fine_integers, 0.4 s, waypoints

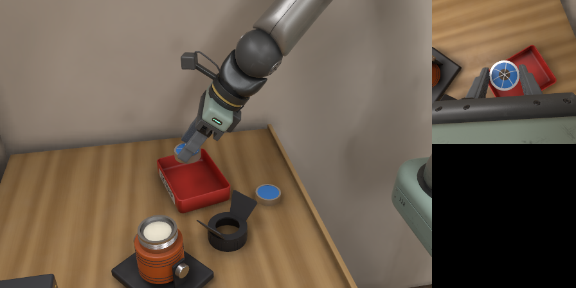R 546 -121 122, 55 -12 -82, -22 -98 0, 48. Camera 600 577 591, -13 -82 -56, -99 16 -1
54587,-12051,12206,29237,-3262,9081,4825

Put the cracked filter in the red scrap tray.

53639,-15130,8039,28849,-4124,9052,3834
